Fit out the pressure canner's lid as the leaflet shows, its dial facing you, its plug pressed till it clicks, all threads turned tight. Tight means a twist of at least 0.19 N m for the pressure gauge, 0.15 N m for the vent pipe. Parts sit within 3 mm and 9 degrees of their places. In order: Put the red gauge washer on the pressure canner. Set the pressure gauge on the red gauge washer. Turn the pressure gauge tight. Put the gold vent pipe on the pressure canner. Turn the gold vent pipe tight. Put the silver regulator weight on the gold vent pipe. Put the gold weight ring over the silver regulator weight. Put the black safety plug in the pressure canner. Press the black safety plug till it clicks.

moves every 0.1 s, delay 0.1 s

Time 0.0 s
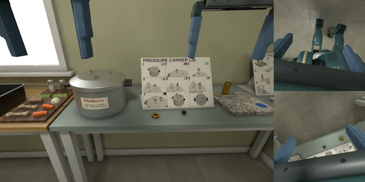C525 R542514314501600500401501516110e578480251 L465510300500600500599500484110e405485266 E509525

hold
R500499500 L500499500
R500495500e500495500 L500495500e500495500
R500490500e500489500 L500490500e500489500
R500485500e500484500 L500485500e500484500
R500481500e500481500 L500481500e500481500
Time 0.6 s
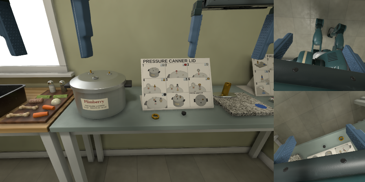C525 R542513314501600500401501516110e578480251 L465510300500600500599500484110e405485266 E509525

R500476500e499479501 L500476500e501479500
R500474500e498479501 L500474500e502478500
R500477500e499479501 L500477500e501479500
R500479500e500479500 L500479500e500479500
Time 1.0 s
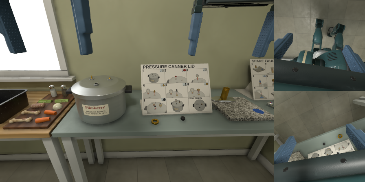C525 R542512314501600500401501516110e578480251 L465508300500600500599500484110e406485266 E509525

R500479500e500479500 L500479500e500479500
R500480500e501479500 L500480500e500480500
R500481500e501480500 L500480500e500480500
R500480500e500480500 L500480500e500480500
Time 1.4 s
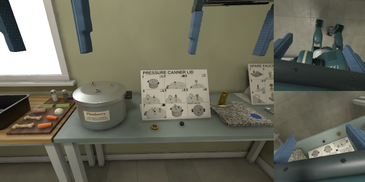C525 R542512314501600500401501516110e578480251 L465508300500600500599500484110e406485266 E509525

R500480500e500480500 L500480500e500480500
R500480500e500480500 L500480500e500480500
R500481500e500480500 L500481500e499480500
R500480500e500480500 L500480500e500480500
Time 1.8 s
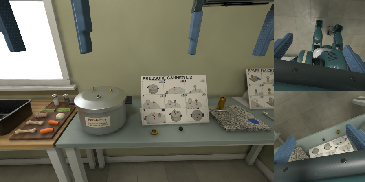C525 R542512314501600500401501516110e578478251 L465508300500600500599500484110e406484266 E509525

R500481500e500480500 L500481500e499480500
R500479500e500480500 L500480500e500480500
R500479500e500480500 L500480500e500480500
R500481500e500480500 L500481500e500480500
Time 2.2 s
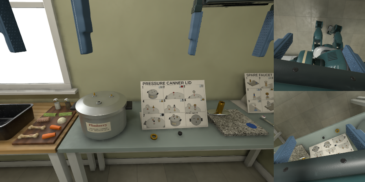C525 R542512314501600500401501516110e578480251 L465508300500600500599500484110e406485266 E509525

R500482500e500480500 L500481500e500480500
R500480500e500480500 L500480500e500480500
R500480500e500480500 L500480500e499480500
R500481500e501480500 L500481500e499480500
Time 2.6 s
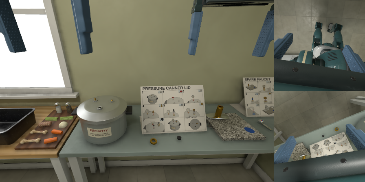C525 R542512314501600500401501516110e578480251 L465508300500600500599500484110e406485266 E509525

R500484500e502480499 L500484500e498481500
R500489500e502483499 L500488500e498484500
R500493500e501490499 L500493500e499490500
hold
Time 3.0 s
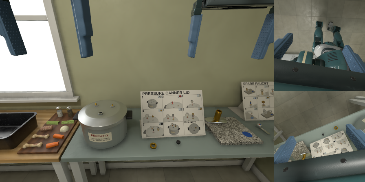C525 R542514314501600500401501516110e578480251 L465510300500600500599500484110e405485267 E509525

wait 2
L500499500
hold
B501500500
B506498501
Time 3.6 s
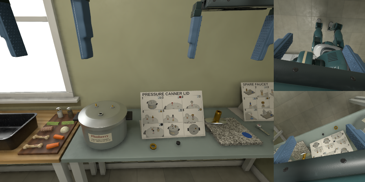C525 R542514314501600500401501516110e578480251 L465510300500600500599500484110e405485267 E509525

B514496504
B523493506
B531490508
B538488509
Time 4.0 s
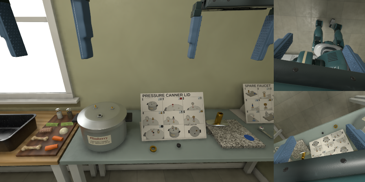C525 R542514314501600500401501516110e579480253 L465510300500600500599500484110e406485268 E509525

B545487511
B551485512
B555484513
B560482515
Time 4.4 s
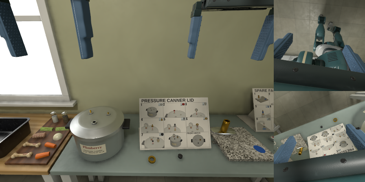C525 R542514314501600500401501516110e578480251 L465510300500600500599500484110e405485267 E509525

B563482516
B565481516
B566480516
B565481516
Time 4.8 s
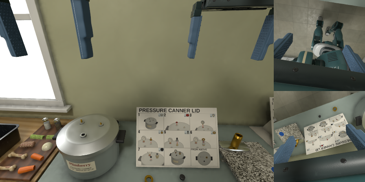C525 R542514314501600500401501516110e578480251 L465510300500600500599500484110e405485267 E509525

B565481516
B563481515
B560482515
B555484514
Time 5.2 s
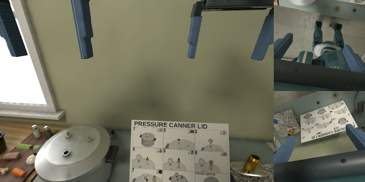C525 R542514314501600500401501516110e578480251 L465510300500600500599500484110e405485266 E509525

B551485512
B544487510
B537489509
B530491508
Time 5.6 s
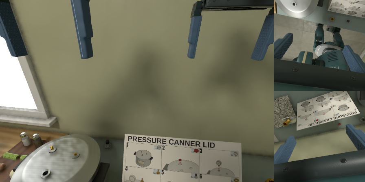C525 R542514314501600500401501516110e578480251 L465510300500600500599500484110e405485266 E509525

B523493506
B514496503
B506498501
hold
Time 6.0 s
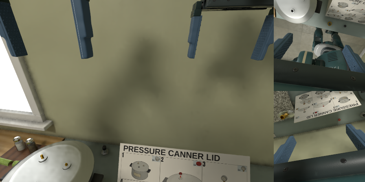C525 R542514314501600500401501516110e578480251 L465510300500600499599500484110e405485266 E509525

hold
hold
hold
E501501
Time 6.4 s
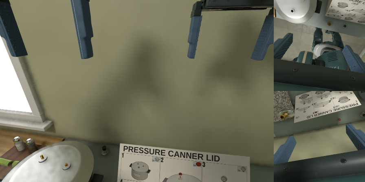C525 R542514314501600500401501516110e578480251 L465510300500600500599500484110e405485267 E509525

E516509
E544523
E573538
E588546
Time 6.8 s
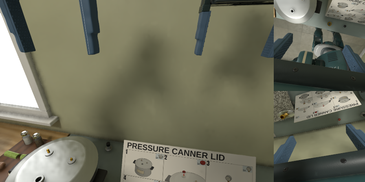C527 R547513311501600500403501522110e580479246 L470509302500600500597500478110e408484272 E513527

E581542
E555528
hold
hold
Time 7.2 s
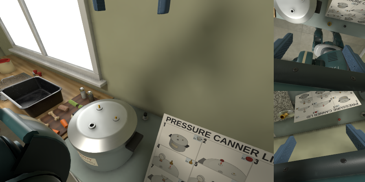C537 R573509291501600500416501553110e582475219 L497505308500600500584500446110e428480301 E532537

hold
hold
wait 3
B499503503
B498508509
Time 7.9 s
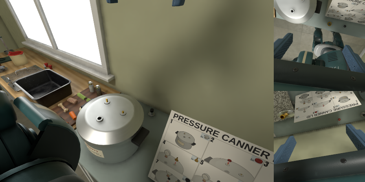C538 R575508288501600500418501557110e581474216 L500504308500600500582500443110e431480303 E535538

B498514517
B497520524
B496525530
B495529534
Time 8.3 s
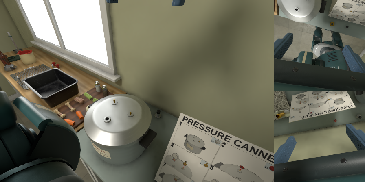C538 R575508288501600500418501557110e581474216 L500504308500600500582500443110e431480304 E535538

B495532538
B494534540
B494535541
B494534540
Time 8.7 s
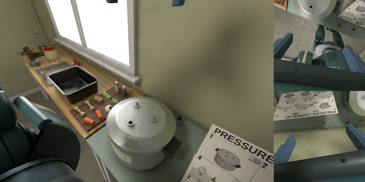C538 R575508288501600500418501557110e581474216 L500504308500600500582500443110e431480303 E535538

B494532539
B495530537
B496527532
B497522526
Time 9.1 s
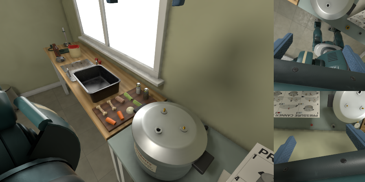C538 R575508288501600500418501557110e581474216 L500504308500600500582500443110e431480303 E535538

B497517520
B498511513
B499504506
hold
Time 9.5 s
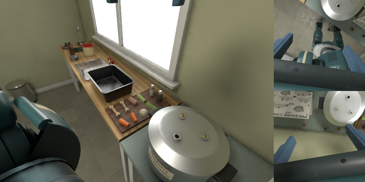C538 R575508288501600500418501557110e582474216 L500504308500600500582500443110e432480303 E535538

hold
hold
hold
R504510500500502500460e509504499
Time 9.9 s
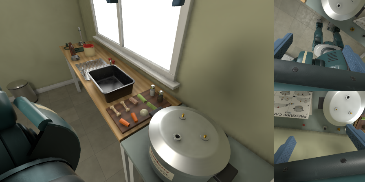C538 R575508288501600500418501557110e581474216 L500504308500600500582500443110e431480303 E535538

R511521500500504500460e520510498
R519532501500505500460e529516498
R522540501500506500460e528517497
R524545501500507500460e528519496
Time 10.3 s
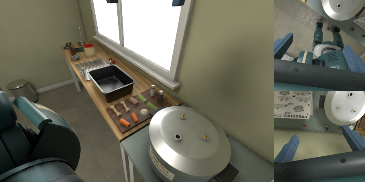C538 R580517288501600500420501561090e589478215 L500504308500600500582500443110e431480303 E535538

R525547501500508500463e528521497
R525547502500508500500e523519498
R525548501500508500500e523522499
R525548501500508500500e524525499
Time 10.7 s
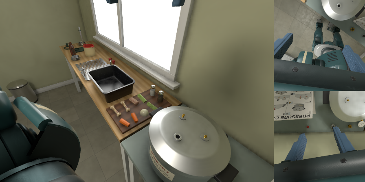C538 R590538289501600499428501569054e600487214 L500505308500600500582500443110e431480303 E535538

R526548501500508500500e521525500
R526548501500508500500e521527500
R525548501501508500500e520529501
R525548502501508500500e520531501
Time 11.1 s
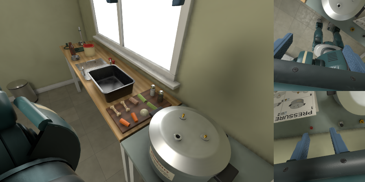C538 R601559289500600499437501577044e610498214 L500504308500600500582500443110e431480303 E535538

R526548501500508500500e516529502
R526547501500508500500e512525503
R525548501500508500500e513531503
R525547502501508500500
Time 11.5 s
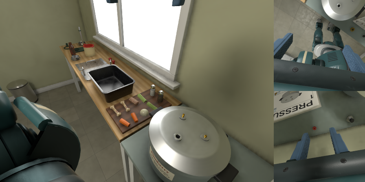C538 R614583289500600499448500585044e619514216 L500504308500600500582500443110e431480303 E535538

R525548501500508500500
R525547501500508499500
R525548501500508499500e506530507
R525548501501508500500
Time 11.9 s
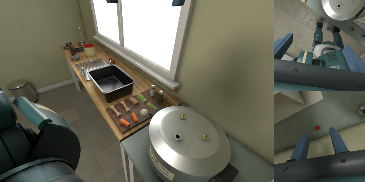C538 R623601290500600499457501590044e621523218 L500504308500600500582500443110e431480303 E535538

R525549501501508500500
R524548502500507500500
R522548502500507500500
R516547501501505499500
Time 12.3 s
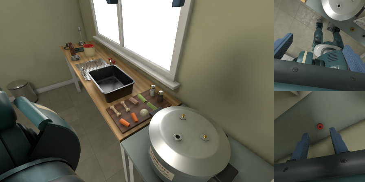C538 R634623290499600499468500595044e622537223 L500505308500600500582500443110e431480304 E535538

R510541500501503499500
R505532500
R501522501
R499511501500500500500
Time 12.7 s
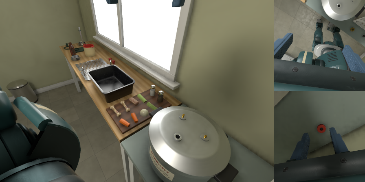C538 R639641290500600500473500596044e620548227 L500505308500600500582500443110e431480303 E535538

hold
hold
hold
hold
R501499500
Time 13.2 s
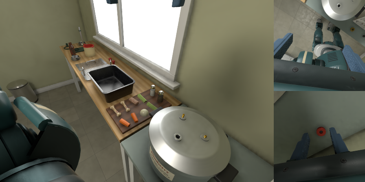C538 R639644290500600500473500596044e620550228 L500505308500600500582500443110e431480303 E535538

hold
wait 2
R504509502501500496500
R507518504502500493500
R505520503502500495500
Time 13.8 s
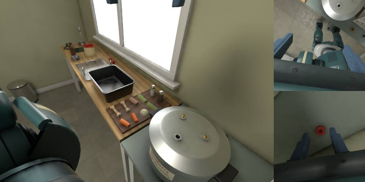C538 R641647291505600501473500596044e619552230 L500505308500600500582500443110e431480304 E535538

R502517501
R500510500
hold
hold
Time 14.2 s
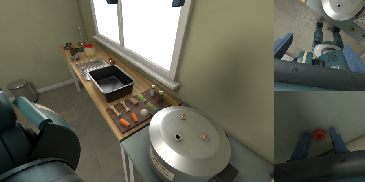C538 R641652291507600502473500596044e618555231 L500505308500600500582500443110e431480303 E535538

R500500500500500500474
hold
hold
hold
hold
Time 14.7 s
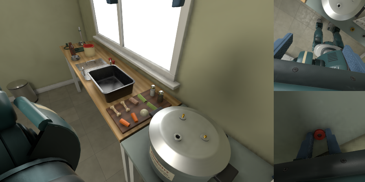C538 R641652291507600502473499596023e618555231 L500505308500600500582500443110e431480303 E535538

hold
hold
R500500500500500500495
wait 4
R500489500
R500477500e505482496
R499465500e506474493
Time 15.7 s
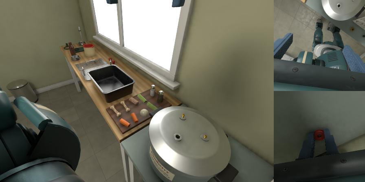C538 R641649291507600503473499596022e619551229 L500505308500600500582500443110e431480303 E535538

R496457501
R486455506
R474459511499500501500
R465463516
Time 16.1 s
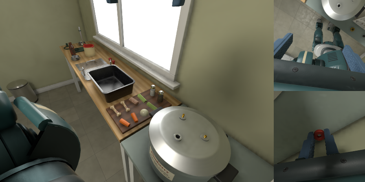C538 R637631293507600503473499596022e621539227 L500504308500600500582500443110e431480304 E535538

R460468519499500501500
R458473519
R456476520499500501500e489483518
R455477521e487484521
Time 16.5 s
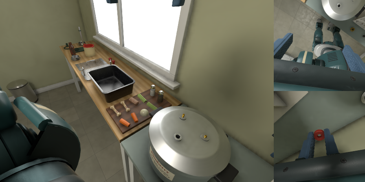C538 R619617301506600502473500596022e618531232 L500504308500600500582500443110e431480303 E535538

R454478521500500502500e486486521
R454479520
R455480520
R455479521499500501500
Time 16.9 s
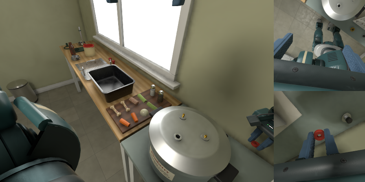C538 R602608309504600501474500596022e613526239 L500504308500600500582500443110e431480303 E535538

R455479521
R454479521500500501500
R454479521500499502500
R455480521e472491524
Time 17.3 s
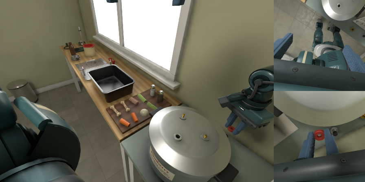C538 R579598320503600500474500596022e601522252 L500504308500600500582500443110e431480303 E535538

R454480521500500501500
R453481521500500501500
R455484520499500501500
R462494518
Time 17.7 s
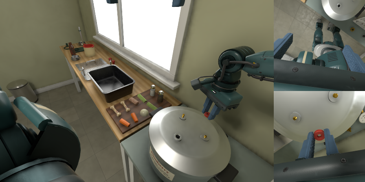C538 R561591328501600500473500596022e590520260 L500505308500600500582500443110e431480303 E535538

R470505514500500501500
R483513508
R495516503
R501511500
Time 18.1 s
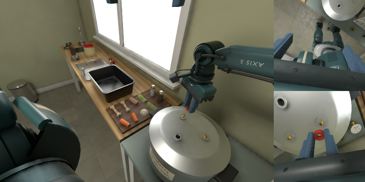C538 R548592334500600499473501596022e580524267 L500505308500600500582500443110e431480303 E535538

hold
hold
hold
R499501500
R498502500501500498500
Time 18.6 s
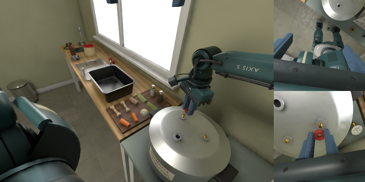C538 R548594334500600500473501596022e580524268 L500505308500600500582500443110e431480303 E535538

R497504500501500497500
R497504501501500497500
R497504501501500498500
R496504500501500498500
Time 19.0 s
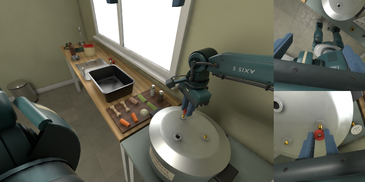C538 R547595334504600501473500596022e579524268 L500505308500600500582500443110e431480303 E535538

R497504500501500498500
R498505501501500498500
R499505501
R499505500
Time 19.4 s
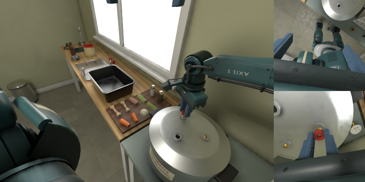C538 R546597334507600502473499596022e577524269 L500505308500600500582500443110e431480303 E535538

R500505500
R500506499
R500506500
R500506500
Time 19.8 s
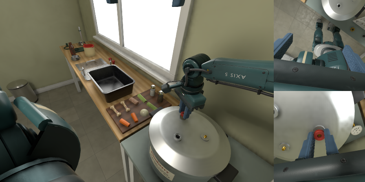C538 R545600334507600502473499596022e577525269 L500505308500600500582500443110e431480303 E535538

R500506500
R500506500
R500504500
hold
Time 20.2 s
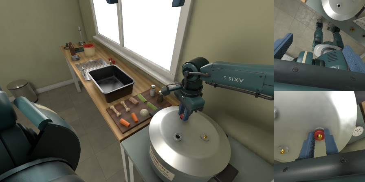C538 R545602334507600502473500596022e577527269 L500505308500600500582500443110e431480303 E535538

hold
R500501500500500499515
hold
hold
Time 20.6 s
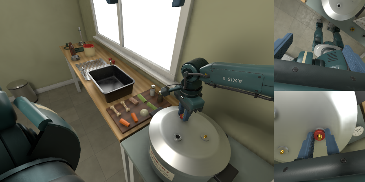C538 R545603334508600502473500596033e577527270 L500505308500600500582500443110e431480303 E535538

hold
hold
hold
R500489500
R500476500e500486496
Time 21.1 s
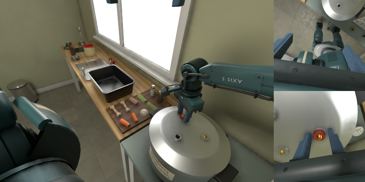C538 R545602334508600502473500596037e577527270 L500505308500600500582500443110e431480303 E535538

R500464500e499479494
R499456499e498477493
R500453500e497478493
R500457500
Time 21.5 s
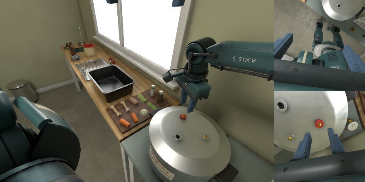C538 R545583334508600503473500596037e576516267 L500504308500600500582500443110e431480303 E535538

R500467500
R500479500
R500489500
hold
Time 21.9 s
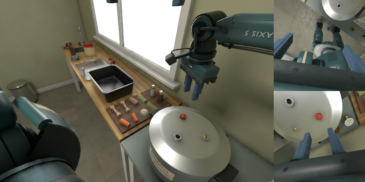C538 R545572334508600503474500596037e575512266 L500504308500600500582500443110e431480303 E535538

hold
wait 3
R500501500
hold
hold
